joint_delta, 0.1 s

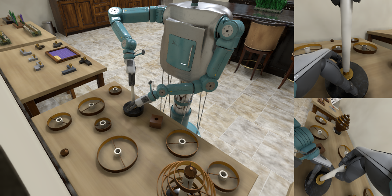R joints 94 44 -111 118 55 -40 41, 432 -98 984, 0 0 -100, 66 75 0, 18, tips 15 26 125, 22 60 125, 4 59 126. L joints 12 -1 -43 78 -9 -29 68, 434 -97 804, 11 -65 -76, -99 -7 -8, 95, tips 16 9 124, 21 -101 125, 4 -101 125. Torso joints 386. Base. Camera 975 598 1542, -55 -57 -61, -73 69 1

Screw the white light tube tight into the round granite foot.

R501501500500502501499483t501513497i499493498m500498498 L501499497492493504507499t500499500i500500500m500500500 B500500500
